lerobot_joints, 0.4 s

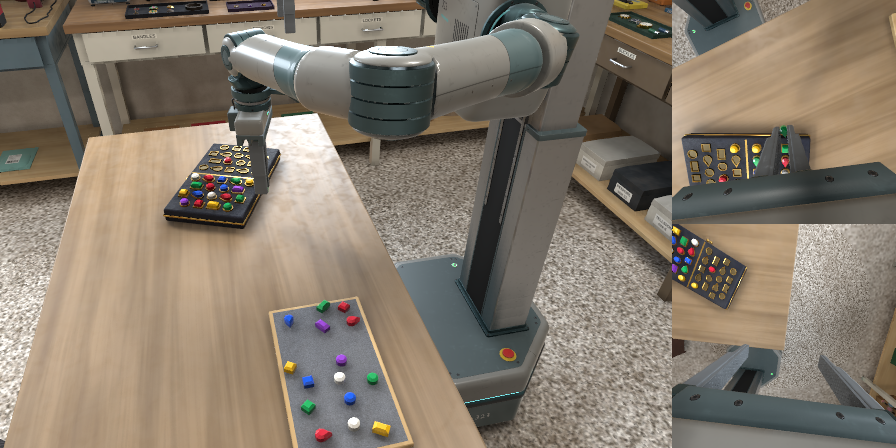R joints 121 51 -94 122 -63 97 -108, 460 -249 258, 0 0 -100, 0 -100 0, 128. L joints 100 39 -102 108 -84 83 -125, 577 189 72, -1 1 -100, 23 97 1, 13. Torso joints 661. Base. Camera 615 1064 629, -17 -78 -60, -98 21 0
{"right_j1.pos": 120.9, "right_j2.pos": 51.5, "right_j3.pos": -94.0, "right_j4.pos": 122.1, "right_j5.pos": -63.1, "right_j6.pos": 96.8, "right_j7.pos": -108.5, "right_grip.pos": 100, "left_j1.pos": 100.3, "left_j2.pos": 39.0, "left_j3.pos": -101.7, "left_j4.pos": 108.2, "left_j5.pos": -84.0, "left_j6.pos": 83.2, "left_j7.pos": -125.3, "left_grip.pos": 10, "t1.pos": 660.9, "forward.pos": 0.0, "left.pos": 0.0, "turn_left.pos": 0.0}

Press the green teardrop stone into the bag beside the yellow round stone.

{"right_j1.pos": 120.7, "right_j2.pos": 51.6, "right_j3.pos": -94.0, "right_j4.pos": 122.3, "right_j5.pos": -63.2, "right_j6.pos": 96.6, "right_j7.pos": -108.4, "right_grip.pos": 100, "left_j1.pos": 98.2, "left_j2.pos": 23.6, "left_j3.pos": -99.9, "left_j4.pos": 97.5, "left_j5.pos": -83.6, "left_j6.pos": 82.4, "left_j7.pos": -128.7, "left_grip.pos": 0, "t1.pos": 662.8, "forward.pos": 0.0, "left.pos": 0.0, "turn_left.pos": 0.0}
